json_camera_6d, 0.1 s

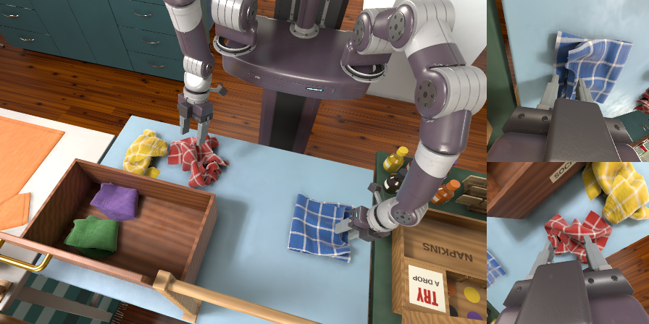R -151 -81 886, -18 76 62, -76 -51 41, 60. L 298 202 862, -36 43 83, -89 -41 -18, 36. Base. Camera 1657, 1 -55 -84
{"right": {"position": [-0.151, -0.081, 0.886], "rotation": [-0.624, 0.402, -0.670, -0.761, -0.506, 0.406], "gripper": 0.060}, "left": {"position": [0.298, 0.202, 0.862], "rotation": [-0.268, 0.803, -0.532, -0.892, -0.415, -0.177], "gripper": 0.036}, "base": [0.000, 0.000, 0.000]}

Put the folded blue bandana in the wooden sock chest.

{"right": {"position": [-0.151, -0.081, 0.886], "rotation": [-0.625, 0.402, -0.669, -0.761, -0.505, 0.407], "gripper": 0.060}, "left": {"position": [0.298, 0.203, 0.864], "rotation": [-0.268, 0.802, -0.534, -0.930, -0.359, -0.072], "gripper": 0.036}, "base": [0.000, 0.000, 0.000]}
